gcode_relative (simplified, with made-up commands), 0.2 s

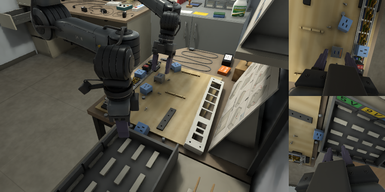R 350 -360 124, 0 0 -100, 50 -87 0, 31. L 257 48 73, 0 -34 -94, -100 -1 0, 56. Base. Camera 594 -638 531, -41 66 -63, 86 51 -3

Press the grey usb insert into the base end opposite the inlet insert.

T2 G91 G1 X0.1 Y-0.9 Z-3.6
